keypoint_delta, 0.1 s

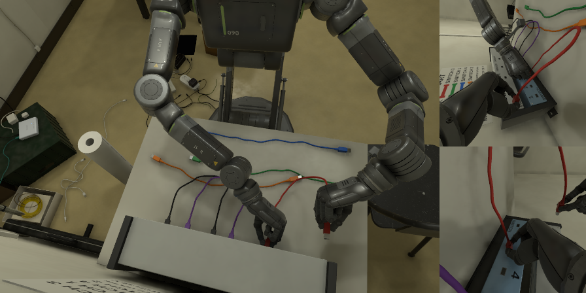R 60 803 86, -14 62 -77, 98 -2 -19, 2, tips 16 34 124, 16 57 125, 7 45 63, -10 43 56, -22 42 51. L 194 688 113, -16 69 -70, 98 0 -22, 3, tips 15 -34 124, 16 -58 125, 7 -45 63, -10 -43 56, -22 -41 51. Camera 1653, -8 90 43, 100 9 0

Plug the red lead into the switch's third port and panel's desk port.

R499516504498469480490469481t503538479i508463477m500500500r500499500l500500500 L500500500495500500504500498t502485495i502514495m500500500r500500500l501501500
